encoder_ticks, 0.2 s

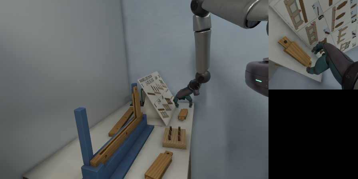R joints 44 63 -11 108 -31 -38 -16, 386 -372 55, -3 -39 -92, 100 -7 0, 63, tips 15 7 124, 24 85 126, 6 85 126, -10 41 65, -21 39 59. Torso joints 820. Base. Camera 314 571 377, 39 -90 -21, -92 -38 -9
2550,2767,1926,3279,1690,1612,1869,63,15,7,124,24,85,126,6,85,126,-10,41,65,-21,39,59,820,0,0,2048

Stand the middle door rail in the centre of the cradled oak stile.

2547,2813,1923,3257,1710,1589,1856,63,15,7,124,24,86,125,6,86,125,-10,41,66,-21,38,59,820,0,0,2048
